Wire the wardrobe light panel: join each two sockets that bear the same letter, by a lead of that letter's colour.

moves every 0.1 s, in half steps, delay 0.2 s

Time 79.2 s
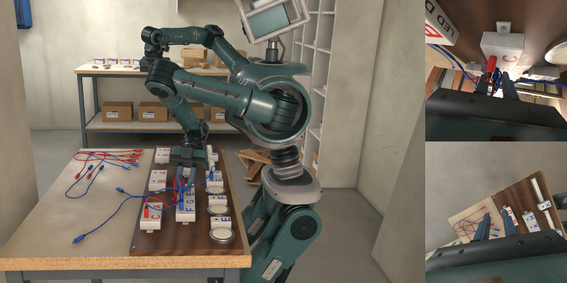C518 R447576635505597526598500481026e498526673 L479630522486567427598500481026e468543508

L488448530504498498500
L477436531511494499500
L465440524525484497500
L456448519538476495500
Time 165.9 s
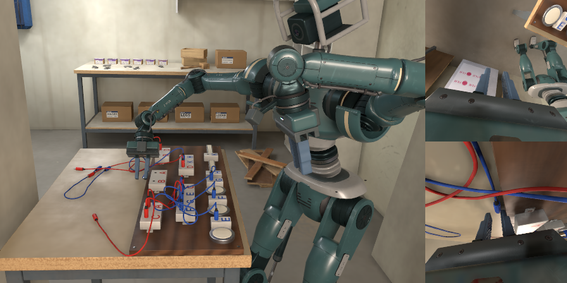C518 R440640565502580440600500503020e485569651 L548576435526596504482501598026e608531435

hold
hold
hold
hold
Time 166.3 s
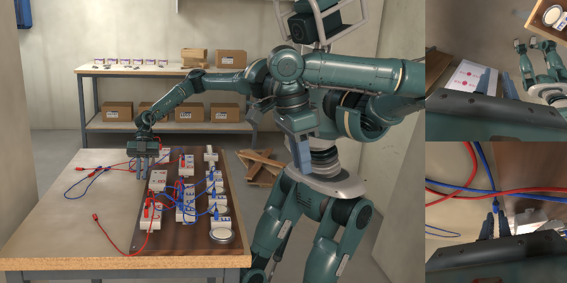C518 R440640565502580440600500503005e485569651 L548576435526596504482501598026e608531435

hold
R496500497500504500500
R488496490500510500500
R481496485500514500500
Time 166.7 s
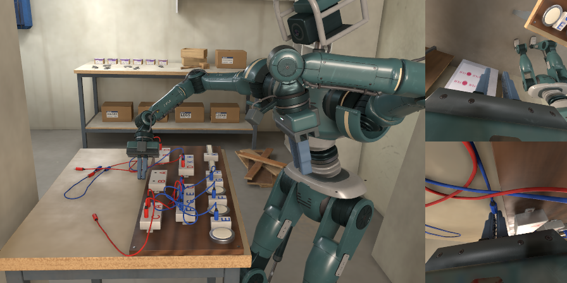C518 R440640565501580440600500502004e485569651 L548576435526596504482501598026e608531435

R478500482500518500500e489494487
R481502485500516500500
R489502492500508500500
R498504496500502500520
